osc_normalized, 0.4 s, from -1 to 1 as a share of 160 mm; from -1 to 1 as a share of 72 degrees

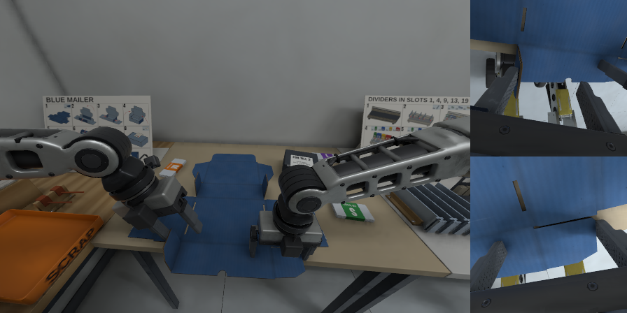R 313 -90 14, 1 2 -100, 0 -100 -2, 110. L 313 129 90, 0 -37 -93, 0 -93 37, 73. Base. Camera 126 3 403, 83 4 -55, 5 -100 0

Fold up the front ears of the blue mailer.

[0.000, -0.001, 0.008, 0.010, -0.002, 0.000, -1.00, -0.001, -0.157, -0.248, 0.000, -0.005, 0.000, 0.19, 0.000, 0.000, 0.000]
